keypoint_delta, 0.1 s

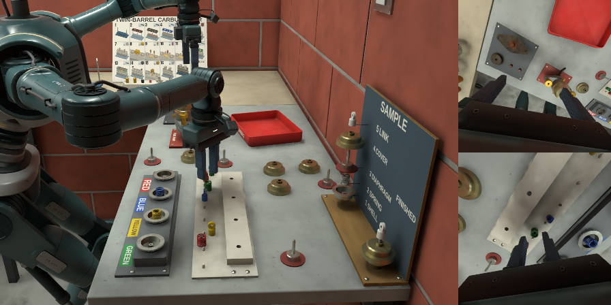R -48 448 894, 0 100 1, -62 1 -79, 31. L -119 299 1333, 0 100 0, 30 0 -96, 110. Base. Camera 504, 0 41 91, 100 0 0

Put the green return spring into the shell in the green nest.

R500510500 L500500500 B500500500
